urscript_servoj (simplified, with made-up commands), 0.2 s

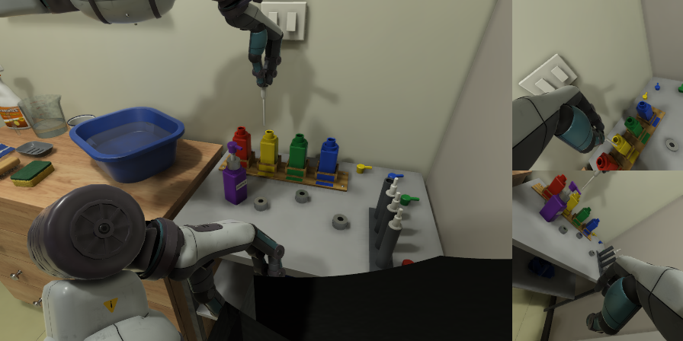R joints 16 -5 -52 138 -67 -115 19, 378 -19 911, 0 -39 -92, 95 -29 12, 50, tips 22 23 154, 30 93 155, 6 93 154. L joints 113 47 -87 99 66 -65 44, 816 158 1093, -1 -1 -100, -97 23 0, 1, tips 22 -46 153, 30 -67 155, 6 -68 155. Torso joints 478. Base. Camera 163 -145 1306, 74 37 -57, 44 -90 -2
right: servoj([0.2848, -0.0808, -0.9075, 2.4146, -1.1747, -2.0072, 0.3308])
right: rq_move(149)
right: set_thumb([0.022, 0.023, 0.154])
right: set_index([0.030, 0.093, 0.155])
right: set_middle([0.006, 0.093, 0.154])
left: servoj([1.9797, 0.8156, -1.5103, 1.7365, 1.1599, -1.1431, 0.7689])
left: rq_move(254)
left: set_thumb([0.022, -0.046, 0.153])
left: set_index([0.030, -0.067, 0.155])
left: set_middle([0.006, -0.068, 0.155])
set_torso([0.478])
set_base([0.000, 0.000, 0.0000])

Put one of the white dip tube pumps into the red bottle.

right: servoj([0.2864, -0.0814, -0.9082, 2.4147, -1.1767, -2.0081, 0.3289])
right: rq_move(148)
right: set_index([0.030, 0.092, 0.155])
right: set_middle([0.006, 0.094, 0.154])
left: servoj([1.9745, 0.8753, -1.5120, 1.7122, 1.1762, -1.1181, 0.7215])
left: rq_move(255)
left: set_thumb([0.022, -0.052, 0.151])
left: set_index([0.029, -0.063, 0.153])
left: set_middle([0.006, -0.065, 0.153])
set_base([0.000, 0.000, 0.0002])
